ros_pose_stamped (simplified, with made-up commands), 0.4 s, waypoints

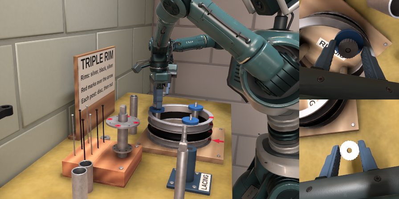R 429 -186 129, -5 50 -87, 99 11 0, 34. L 403 5 136, -3 0 -100, 41 -91 -1, 48. Base. Camera 176 1013 456, 24 -93 -29, -96 -26 4
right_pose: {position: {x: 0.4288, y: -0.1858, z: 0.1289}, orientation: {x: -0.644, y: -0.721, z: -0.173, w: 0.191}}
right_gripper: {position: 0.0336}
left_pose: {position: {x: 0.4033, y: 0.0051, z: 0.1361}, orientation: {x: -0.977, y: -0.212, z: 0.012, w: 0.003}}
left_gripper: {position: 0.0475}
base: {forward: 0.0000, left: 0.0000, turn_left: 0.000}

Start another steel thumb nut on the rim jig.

right_pose: {position: {x: 0.4296, y: -0.1864, z: 0.1288}, orientation: {x: -0.644, y: -0.720, z: -0.174, w: 0.191}}
right_gripper: {position: 0.0000}
left_pose: {position: {x: 0.4035, y: 0.0047, z: 0.1363}, orientation: {x: -0.974, y: -0.226, z: 0.013, w: 0.005}}
base: {forward: -0.0001, left: 0.0000, turn_left: 0.000}
